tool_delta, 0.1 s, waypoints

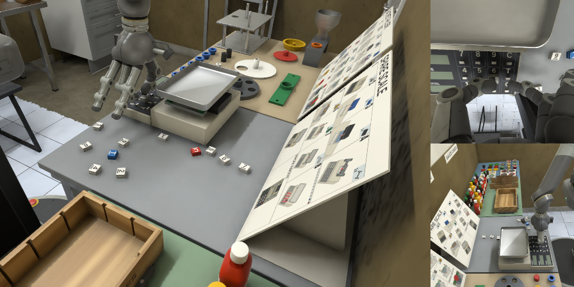R -177 411 698, -2 100 -5, -45 -5 -89, 20, tips 0 -23 158, 30 124 158, 0 20 161, -30 124 157. Camera 470, 4 63 78, 100 -7 0

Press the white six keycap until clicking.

R499503508502500499501t500500500i500500500m500500500r500500500
